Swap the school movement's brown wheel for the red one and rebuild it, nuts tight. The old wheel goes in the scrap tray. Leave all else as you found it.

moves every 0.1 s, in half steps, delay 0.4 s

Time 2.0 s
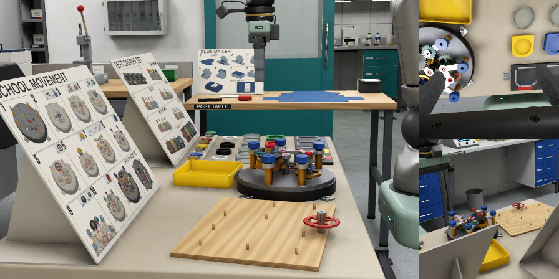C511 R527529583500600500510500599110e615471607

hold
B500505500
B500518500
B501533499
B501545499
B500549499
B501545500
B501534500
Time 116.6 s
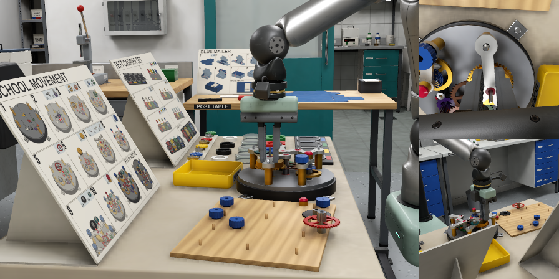C511 R528567535500600500401500515013e608475563

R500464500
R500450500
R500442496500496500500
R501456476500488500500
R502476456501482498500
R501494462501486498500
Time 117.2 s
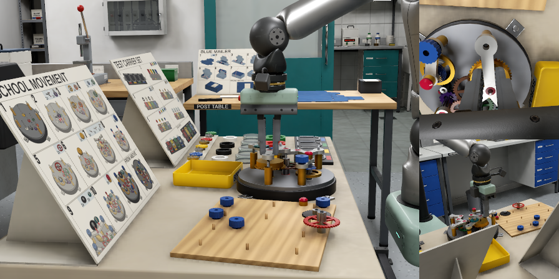C511 R528562535500600500401500515014e609474564

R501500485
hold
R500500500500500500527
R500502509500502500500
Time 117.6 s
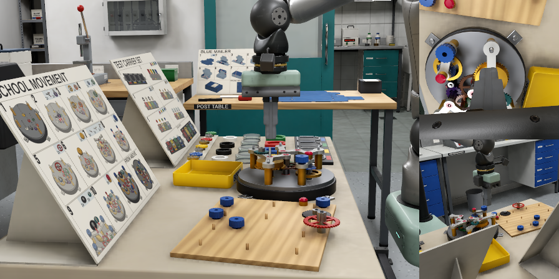C511 R529553528500600500400500505000e609474564

R498508521500506500500
R498524530500510500500
R498544530500512500500
R500548522500512500500
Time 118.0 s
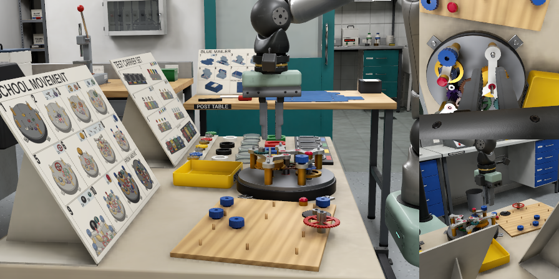C511 R529554528500600500400500504027e609474564

R501540512500508500500
R501528503
R500518500
R500512500
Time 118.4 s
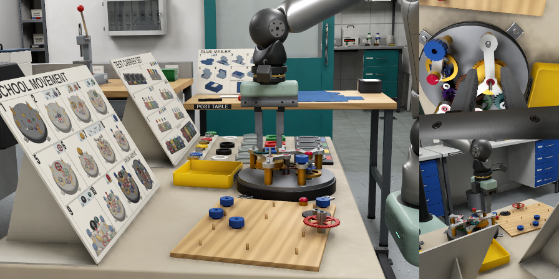C511 R528561534500600500401500512027e609474565

R500506500
R501504498
R501500498500500500473
R500500500
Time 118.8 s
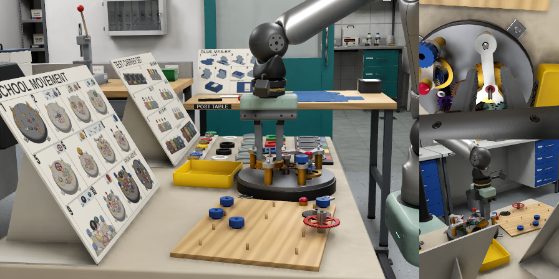C511 R528566535500600500401500514027e608474564

hold
hold
hold
hold
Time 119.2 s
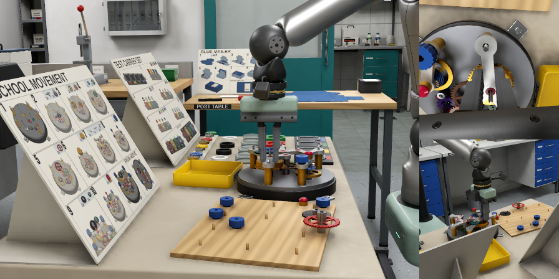C511 R528567535500600500401500514013e607475563

R500498500
R500494500
R500490500
R500488500
R500488500
R500488500
R500488500
R500486500
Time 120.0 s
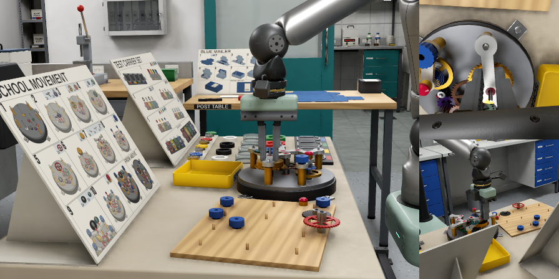C511 R528566535500600500401500514013e608474564

R500486500
R500488500
R500488500
R500486500
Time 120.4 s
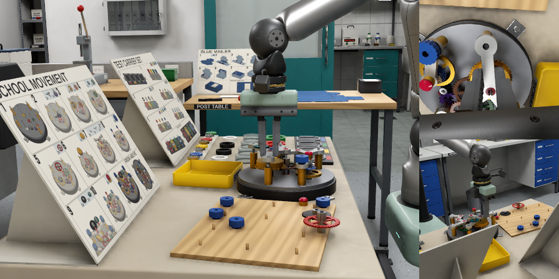C511 R528563535500600500401500514013e608474564

R500488500
R500488500
R500490500
hold
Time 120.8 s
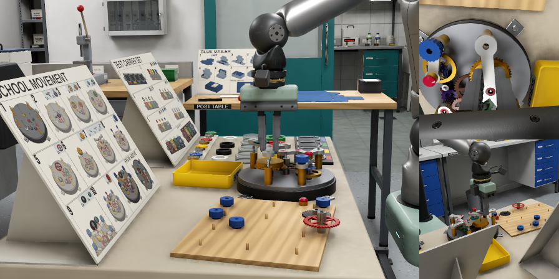C511 R528561535500600500401500514013e609474565

hold
hold
R499488488502494501500
R501480471502486501500
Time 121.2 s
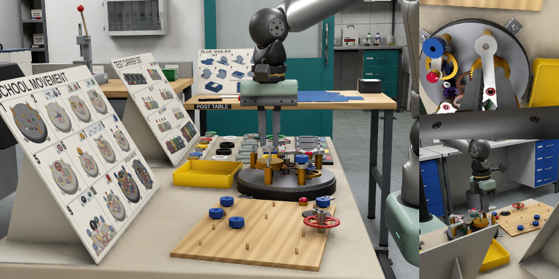C511 R528559535500600500401500514013e609474566

R502484443502480501500
R503496416500478500500
R504514401500478500500
R505528399500480500500e480522443
R503542403500480500500
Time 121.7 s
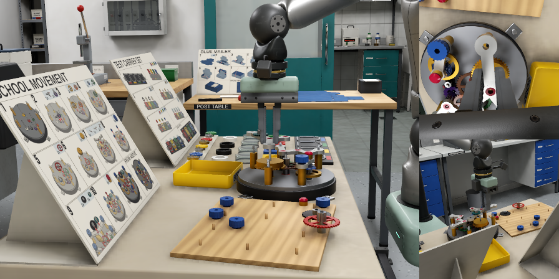C511 R528557533500600500401500511013e609474565

R504556410500480500500
R502568431500482500500
R502574452499484502500
R500564478499488502500
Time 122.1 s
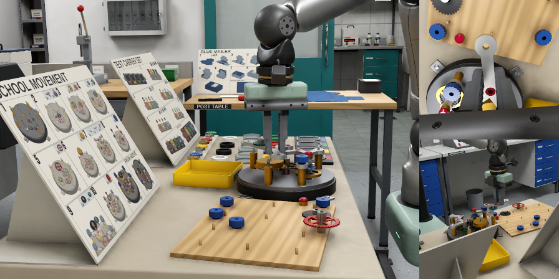C511 R529559511500600501400500493013e605478555

R501546494500494500500
R500526500500498500500
R500516500
hold
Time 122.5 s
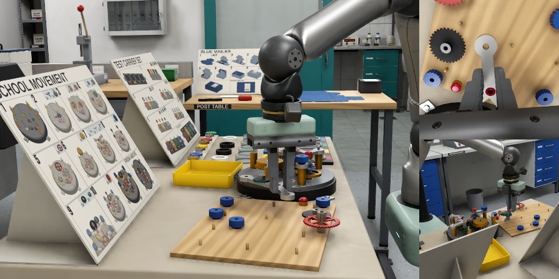C511 R530571496500600501402500480013e600484544

hold
R499502502500500500514
hold
hold
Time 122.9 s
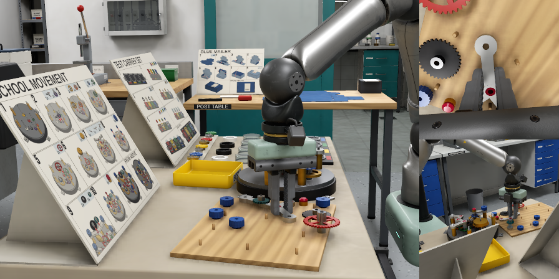C511 R530581494500600500403500476013e598486542

hold
R500498500
R500484500
R500466500
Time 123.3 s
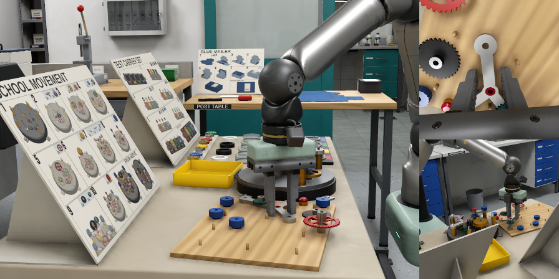C511 R530581495500600500403500476027e597486542

R501450507500504500500
R503442520500506500500e521484520
R506442546500508500500e527474534
R509450570500510500500e531468549
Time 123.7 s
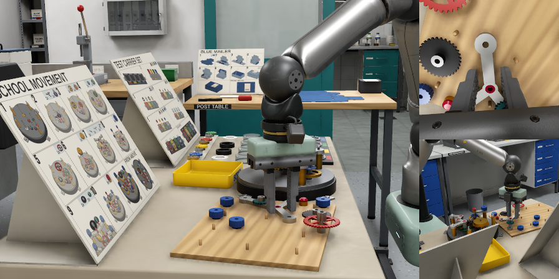C511 R530579495500600500403500476027e598485543

R510458590500510500500
R513468597500508500500
R512476600500508500500
R512484600501508498500
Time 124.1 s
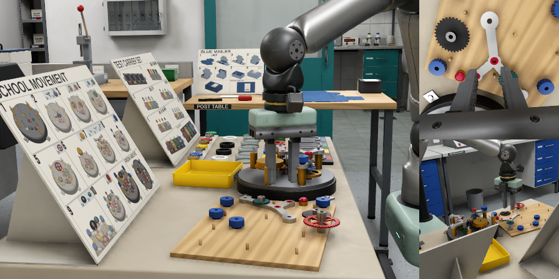C511 R531567502500600500402500481027e602481548

R512488600501508498500
R512492603500508500500
R512496603502508501500
R512502599503508499500
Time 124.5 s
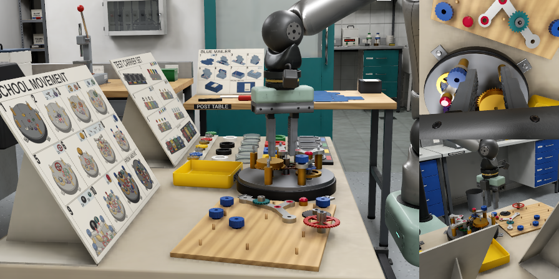C511 R533560523499600500401499487027e609474562

R511510589501508498500
R510516577500510500500
R507524548500510500500
R502528521
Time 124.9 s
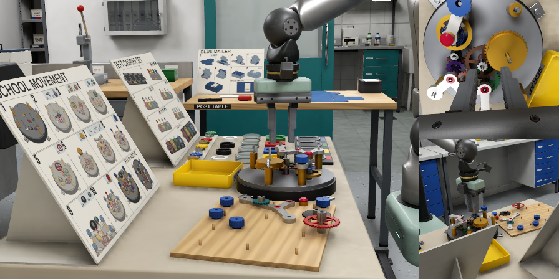C511 R536559546499600500400499494027e616471574

R499524506503502499500
R499516502502502501500
R500512500
R500506500
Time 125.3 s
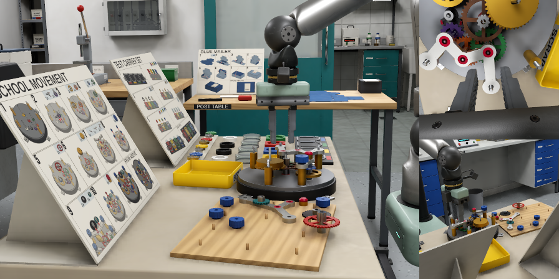C511 R538563560500600500400500500027e619470580

hold
R501500498500500500473
hold
R500500500
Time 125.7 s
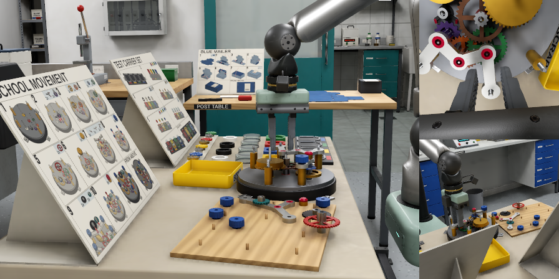C511 R537566560500600500400500501027e618470579

hold
hold
hold
R500496500
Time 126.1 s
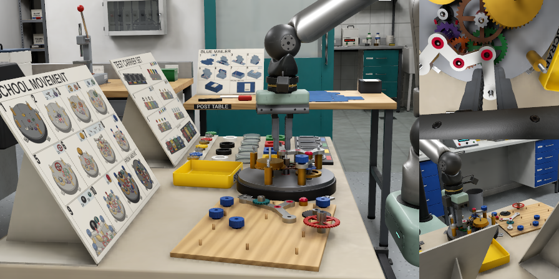C511 R537567560500600500400500501013e618470579

R500492500
R500490500
R500488500
R500486500
R500484500
R498476495498506499500
R494468486498512499500
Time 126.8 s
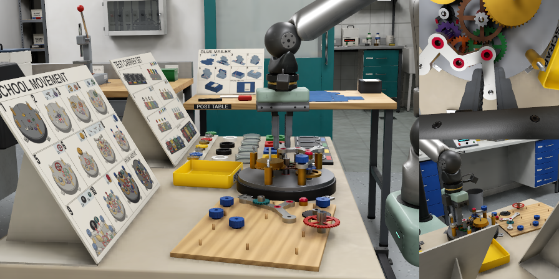C511 R537565560499600500400499501013e618470579

R485468459501520498500
R477474432501524498500
R468484414500524500500
R465494406499524502500e461514440
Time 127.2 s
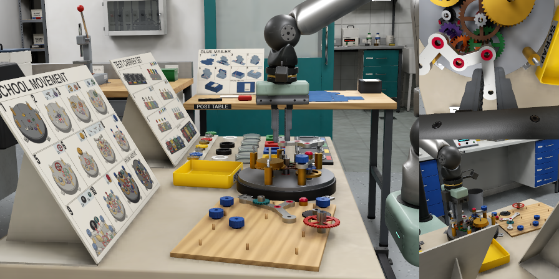C511 R537561559499600500400499504013e619470580

R462504399500522500500
R464510399500520500500
R462516402497518501500
R464520403497518501500
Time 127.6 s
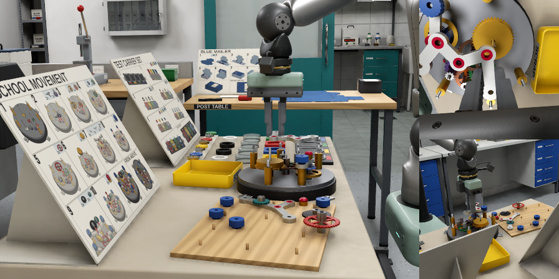C511 R532556544500600500402500522013e615471574

R463526405500520500500
R465532406500520500500
R467540411499522502500
R469548421497524501500
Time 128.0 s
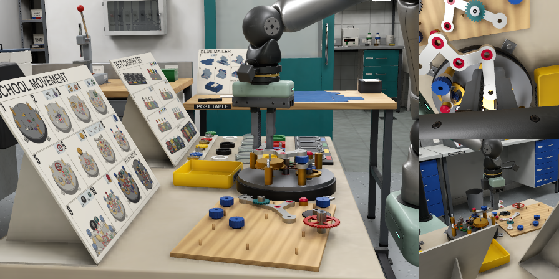C511 R525558524500600500406500535013e605476559

R477554443497524501500e475542449
R488554471500520500500
R497546489500510500500
R498538499
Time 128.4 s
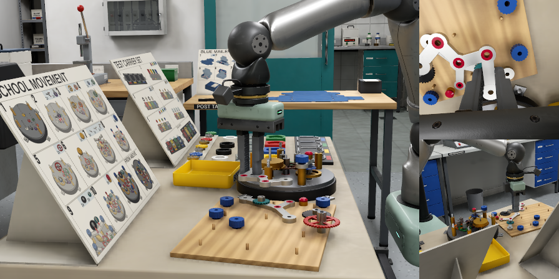C511 R517565504500600501413499550013e595486544

R499526502
R499514502
R500506500
hold
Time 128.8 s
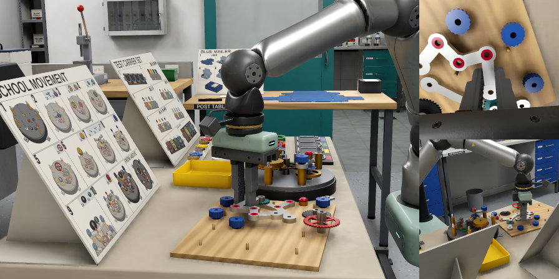C511 R514578495500600501421500561013e591493535

R502502501500500500500
hold
hold
R500502500501500498514
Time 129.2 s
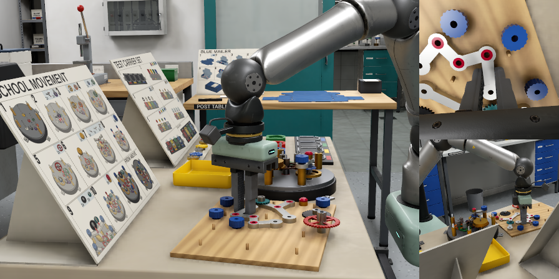C511 R514581495500600500421500561013e590494535

hold
hold
hold
R500498500
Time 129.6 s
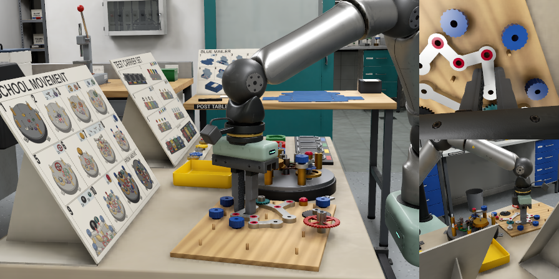C511 R514581495499600500421499561013e591494535

R500484500
R501466503500502500540
R506446514499510502500
R511436531500520500500
R519436555500524500500
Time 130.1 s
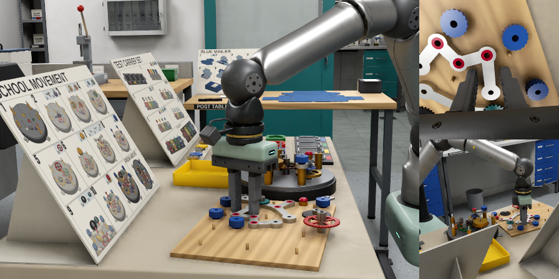C511 R514581495500600501421500561027e590494535

R524444575500522500500
R531452588500522500500
R533464593500522500500
R534474596501522498500e545464557
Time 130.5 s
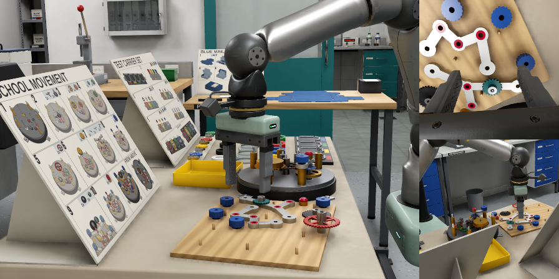C511 R515570499500600500426500567067e594490539

R532480595501522498500e542470555
R530492587501524498500e536476552
R528504577500524500500
R518522552500520500500
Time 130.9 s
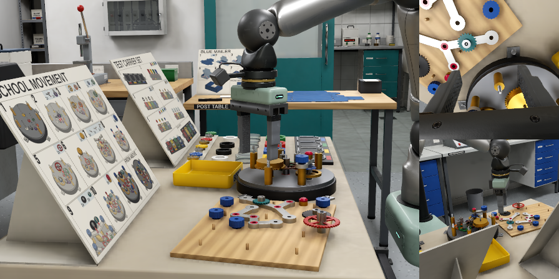C511 R522559520499600500440500580067e603479552

R509536527501516498500
R501544507
R500542500502502501500
R500530500
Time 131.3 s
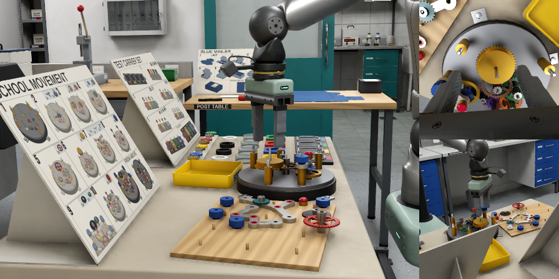C511 R528558537499600500454500589067e611474564

R500520500
R500512500
hold
R500502500
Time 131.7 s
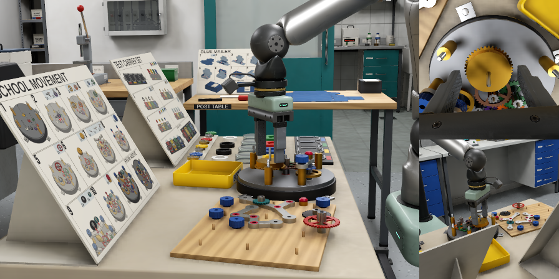C511 R529567540500600500461500592067e610474563

R500500500500500500460
R500500500500500500460
R500500500500500500460
R500500500500500500490
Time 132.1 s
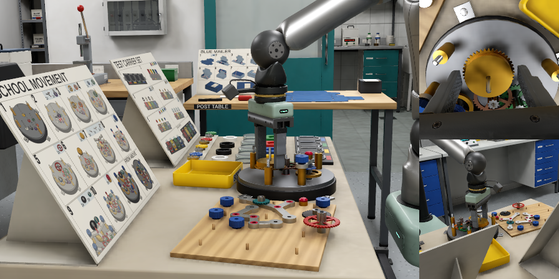C511 R529569540500600500461500592067e609475562

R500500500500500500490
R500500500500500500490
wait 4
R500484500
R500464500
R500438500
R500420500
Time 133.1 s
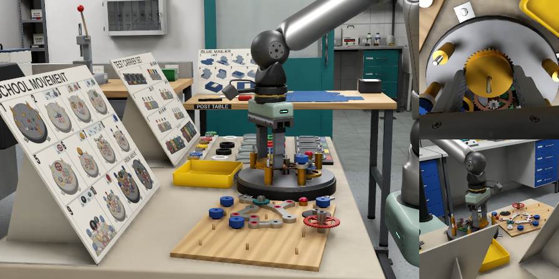C511 R529569540500600500461500592055e609475562

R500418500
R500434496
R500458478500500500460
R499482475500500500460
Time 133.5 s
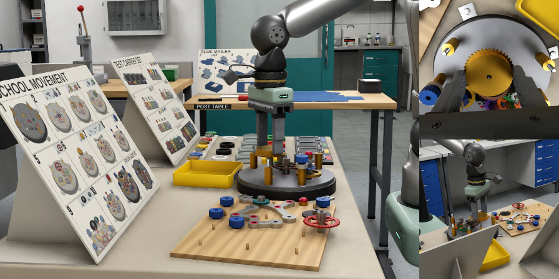C511 R529560540500600500461500592056e611474565

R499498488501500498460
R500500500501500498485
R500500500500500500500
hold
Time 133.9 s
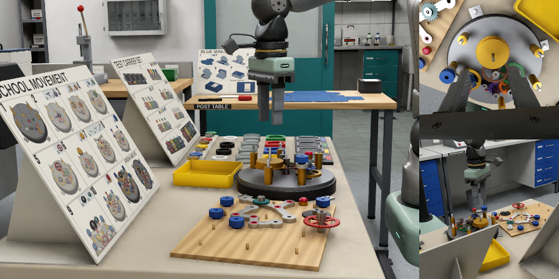C511 R529547538499600500461500592045e613472568

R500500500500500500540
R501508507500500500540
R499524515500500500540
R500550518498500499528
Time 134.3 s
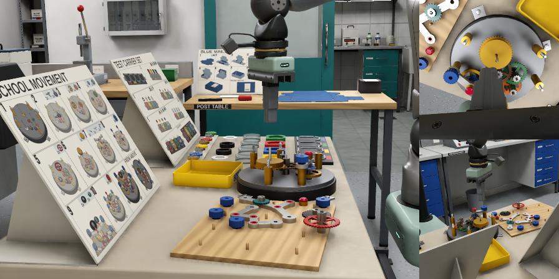C511 R529547536500600500461500592000e613473567

R501576512
R501578507
R500564504
R499546502
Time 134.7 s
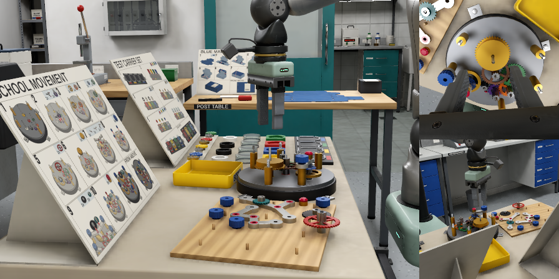C511 R529551539500600500461500592064e613473567

R500528500
R501514498
R501508498
hold
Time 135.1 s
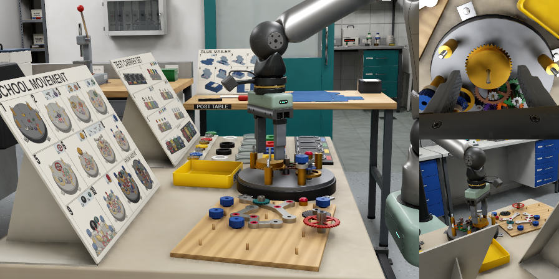C511 R529565540500600500460500592067e610474564

R500502500
R499500502500500500460
R500500500500500500460
R500500500500500500460
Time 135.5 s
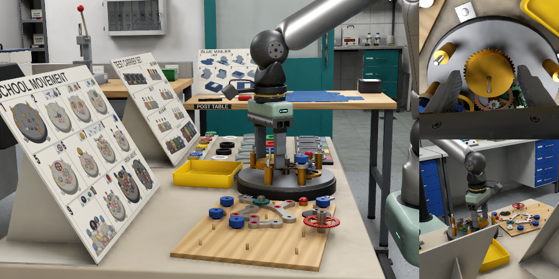C511 R529569540500600500460500592067e609474563

R500500500500500500490
R500500500500500500490
R500500500500500500490
hold
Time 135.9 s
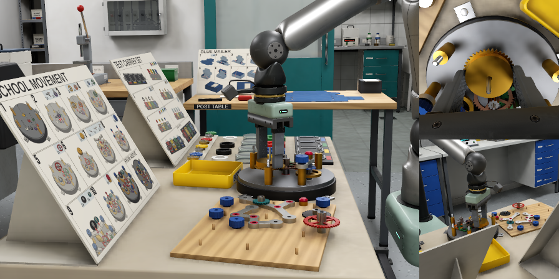C511 R529570540500600500460500592055e609474563

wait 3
R500496500
R500492500
R500486500
R500482500
R500480500
R500474500
R500470500
R500470500
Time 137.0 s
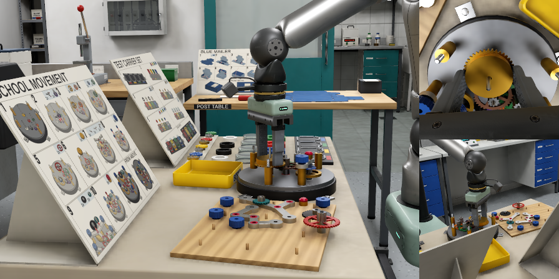C511 R529568540500600500460500592055e609474563

R500470500
R500466500
R500466500
R499466497
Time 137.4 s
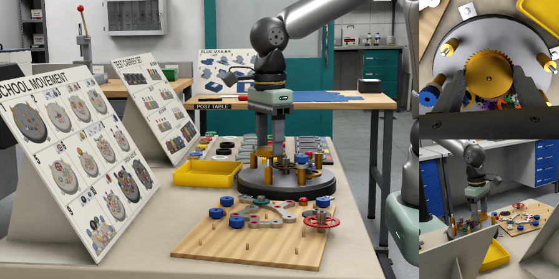C511 R529562540500600500461500592055e610474565

R500468491
R498474477
R497482449
R498488420e490512459
